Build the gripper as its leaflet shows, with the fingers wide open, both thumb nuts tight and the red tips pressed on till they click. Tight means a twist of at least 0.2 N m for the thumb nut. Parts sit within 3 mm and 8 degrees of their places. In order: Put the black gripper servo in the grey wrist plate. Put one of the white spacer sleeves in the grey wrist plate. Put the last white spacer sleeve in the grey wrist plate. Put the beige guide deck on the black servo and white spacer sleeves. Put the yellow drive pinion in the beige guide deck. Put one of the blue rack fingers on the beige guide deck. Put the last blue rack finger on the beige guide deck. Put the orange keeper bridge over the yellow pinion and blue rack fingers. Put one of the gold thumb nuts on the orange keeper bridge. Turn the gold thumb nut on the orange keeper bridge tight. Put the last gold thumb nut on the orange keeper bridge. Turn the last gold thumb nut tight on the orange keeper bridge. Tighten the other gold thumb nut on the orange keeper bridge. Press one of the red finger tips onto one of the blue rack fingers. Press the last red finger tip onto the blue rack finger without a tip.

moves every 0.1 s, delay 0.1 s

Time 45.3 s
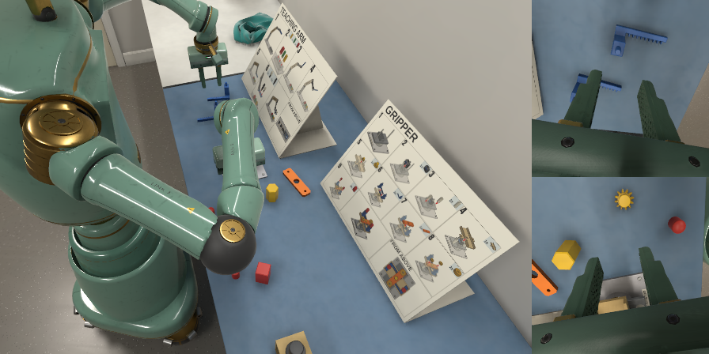C551 R479688396500600500405500470038e475631323 L452684500500600500402500478038e400625550

R499531470500500500500
R500525479
R499515489
R500505496
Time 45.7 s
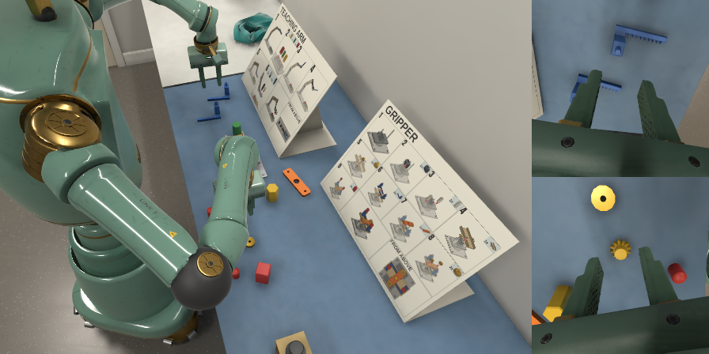C551 R479698386500600500405500470038e468634315 L452684500500600500402500478038e400625550

hold
hold
R498507508
R496515515
R497519512
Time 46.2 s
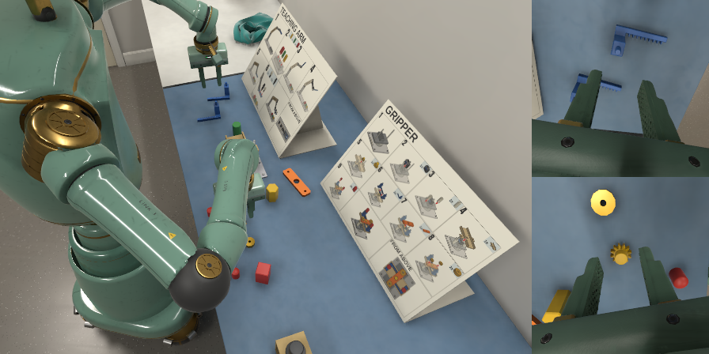C551 R479700388500600500405500470038e470636318 L452684500500600500402500478038e400625550

R499518505
R499512501
R499506500
hold
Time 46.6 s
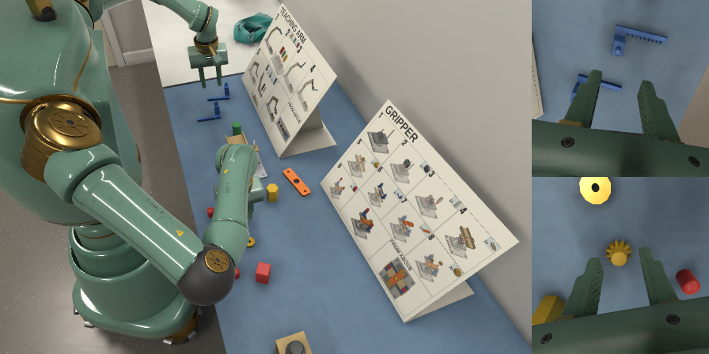C551 R478707391500600500405500470038e470639319 L452684500500600500402500478038e400625550

hold
R500500500500500500470
hold
hold
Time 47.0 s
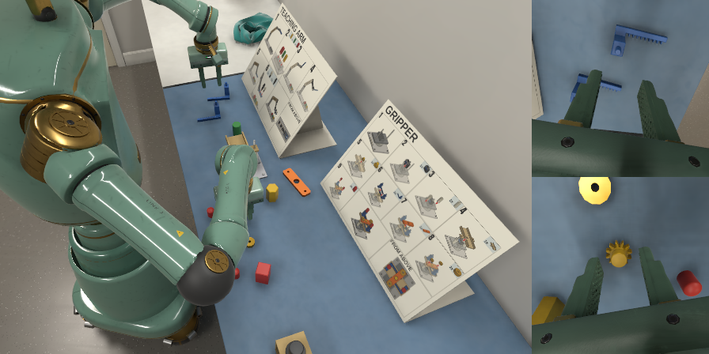C551 R478707391500600500405500470014e470639320 L452684500500600500402500478038e400625550

hold
R499498500
R499488500
R500477500
R500468500
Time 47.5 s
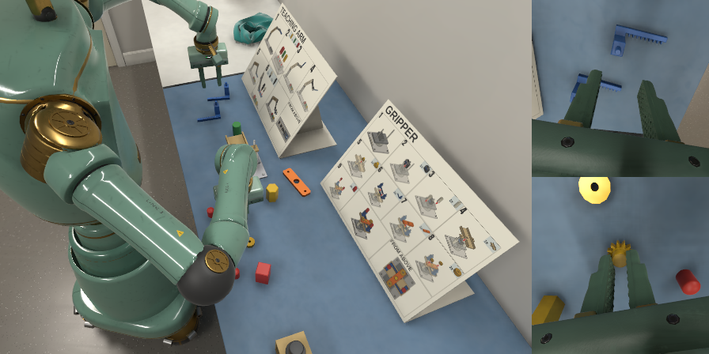C551 R478702391500600500405500470014e470637319 L452684500500600500402500478038e400625550

R500467499
R500478499
hold
hold
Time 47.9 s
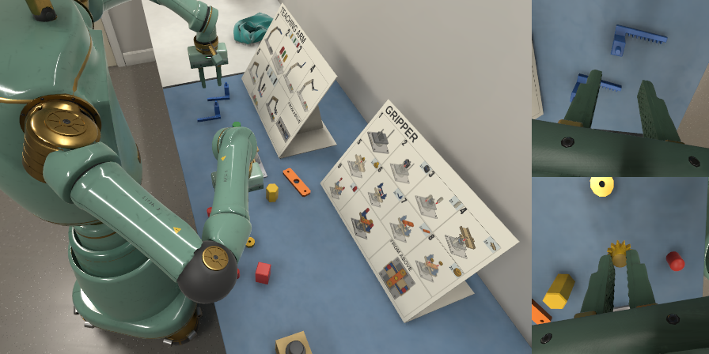C551 R478693390500600500405500470014e471633318 L452684500500600500402500478038e400625550

hold
hold
R499487509500497500500
R499474520500494500500
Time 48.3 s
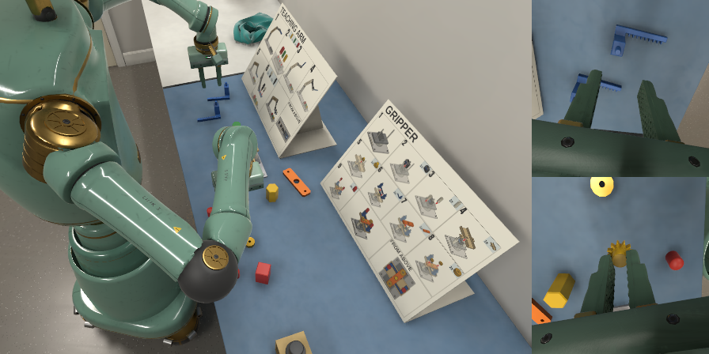C551 R478692392500600500405500468014e472633319 L452684500500600500402500478038e400625550

R498466533500489500500
R498466543500485500500e527483543
R498471552500481500500
R498480558500479500500
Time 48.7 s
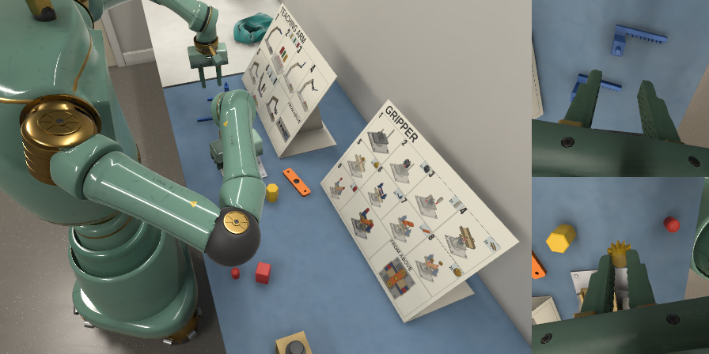C551 R478678409500600500414500449014e483627337 L452684500500600500402500478038e400625550

R497490561500480500500
R497497561501481500500
R497505556501485500500
R498511546501489500500
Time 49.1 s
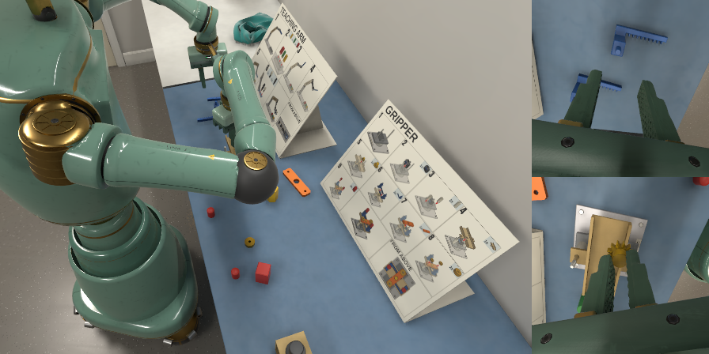C551 R476676434499600498430498428014e488625363 L452684500500600500402500478038e400625550

R499519527502494499500
R499523510502497499500
R499517500
R500507499
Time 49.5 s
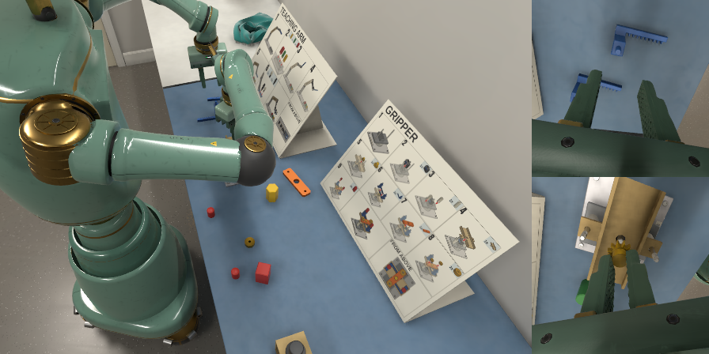C551 R476684441500600500435500424014e486629369 L452684500500600500402500478038e400625550

hold
hold
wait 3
R499501500
R500504499
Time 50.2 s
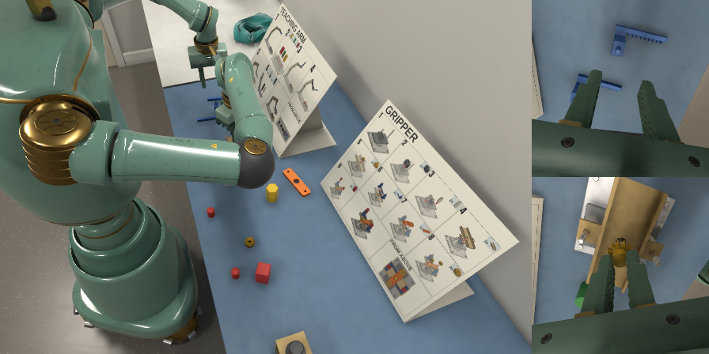C551 R476685441500600500435500424014e486629369 L452684500500600500402500478038e400625550

R500505499
R500505499
R500505499
R500505499
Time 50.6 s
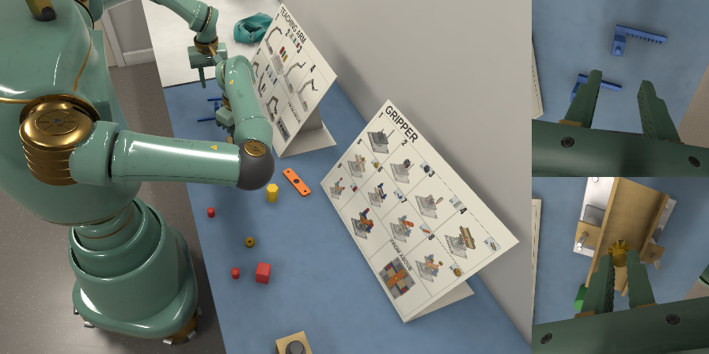C551 R476687441500600500435500424014e486631368 L452684500500600500402500478038e400625550

R500505499
R499505500
R499505500
R499505500
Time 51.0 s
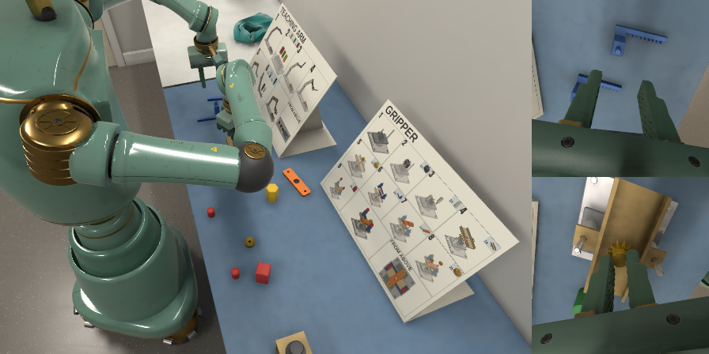C551 R476689441500600500435500424014e486632368 L452684500500600500402500478038e400625550

R500506500
R500504500
R500499500
hold
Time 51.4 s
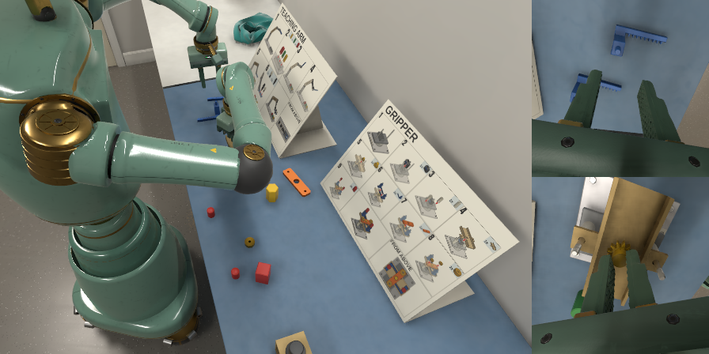C551 R476690441500600500435500424014e485633368 L452684500500600500402500478038e400625550

hold
hold
hold
hold
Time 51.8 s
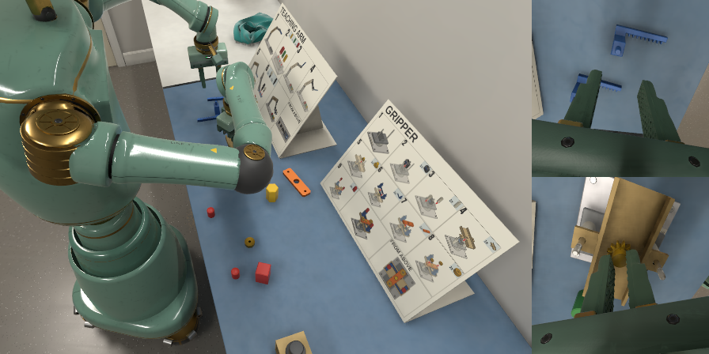C551 R476690441500600500435500424014e486632368 L452684500500600500402500478038e400625550

R499500500500500500515
R499500500500500500514
hold
hold
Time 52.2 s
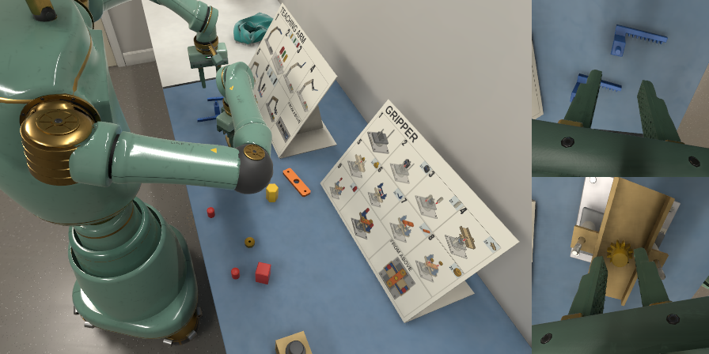C551 R476690441500600500435500424028e485633368 L452684500500600500402500478038e400625550

R500498499 L500501499
R501486499 L502509496
R504473498500501500500 L505519492
R520473490500503500500 L505528491
R539482480500506500522 L504533492
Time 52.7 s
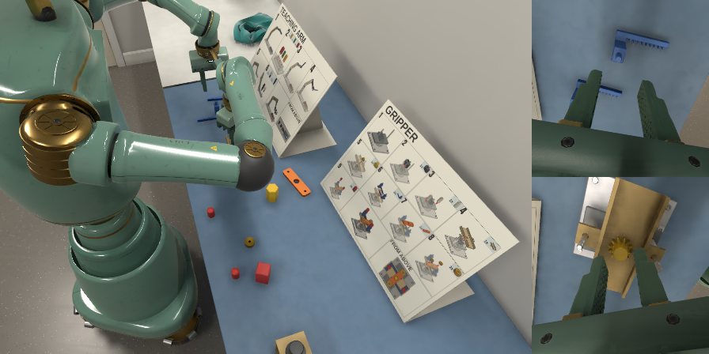C551 R480682439500600500434500425028e487627366 L454691498500600500402500478038e403630548

R551493473500509501500 L502533495
R554501471499511500500 L501530498
R553511472499512500500 L499523500
R549520474500512500500 L499517500
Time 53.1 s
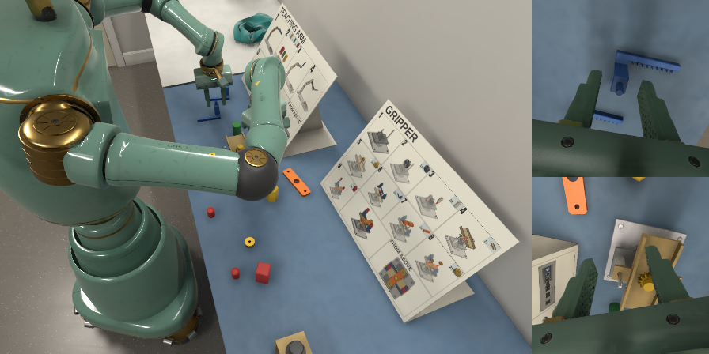C551 R499681429500600500425500434050e487625356 L454703496500600500402500478038e403637545

R542529478500510499500 L500511500
R534532482500508499500 L500506500500500500470
R524530487500506499500 L499502500
R516525491500504499500
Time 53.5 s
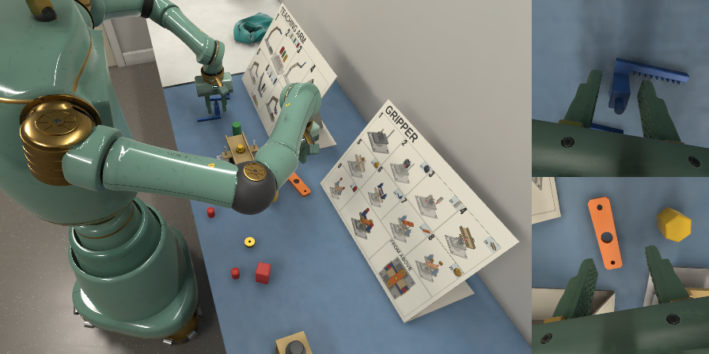C551 R516693420499600500416499445050e486631354 L454707496500600500402500478016e403638545

R508516495
R503506499 L500499500
L500490500
L500478500
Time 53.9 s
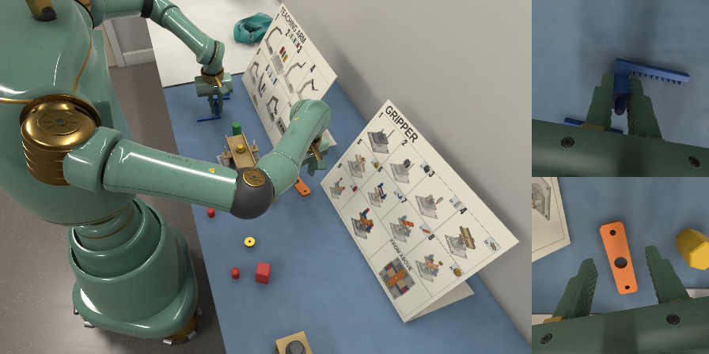C551 R519698419500600500415500447050e485633355 L454705496500600500402500478015e403638545

L500468499
L500466499
L500476500
hold
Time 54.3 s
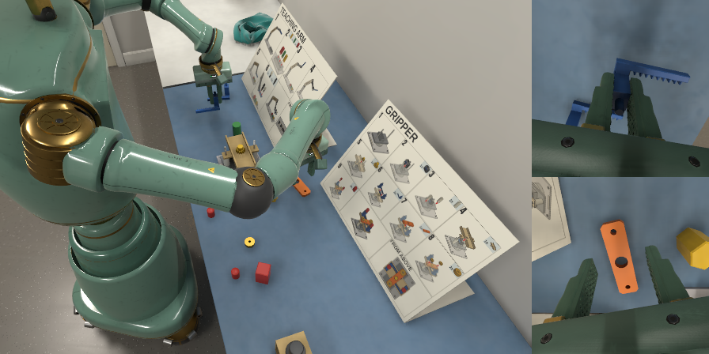C551 R519698419500600500415500447050e485633355 L454694496500600500402500478015e403631547

hold
hold
L503486491500490499500
L508473481500479499500
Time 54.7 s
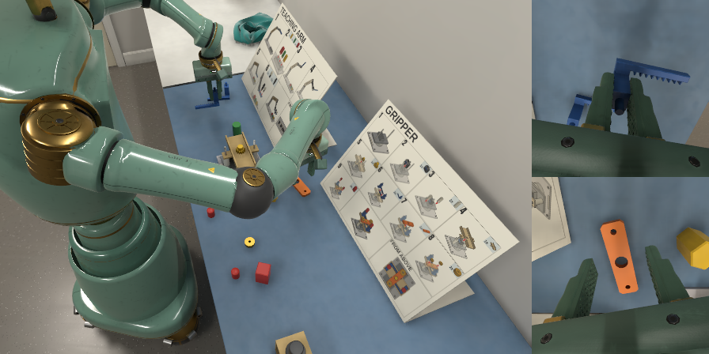C551 R519699419500600500415500447050e485633355 L454693496500600500403500477015e405630547

L512467473500469500500
L513470469500463500500
L513475468500459499500
L514481468500459499500
